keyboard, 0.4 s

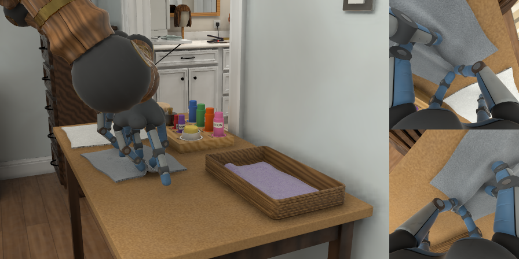R -135 380 1020, 0 100 0, 84 0 54, 3, tips 0 0 176, 118 0 176, 0 22 176, -127 0 171. L -214 380 1206, -1 100 0, -84 -1 -54, 2, tips 0 13 175, 116 0 177, 1 -8 173, -127 0 173. Base. Camera 408, 0 27 96, 100 0 0

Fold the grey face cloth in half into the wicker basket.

R> r7 x3 ring 8 0 4 L> r8 x2
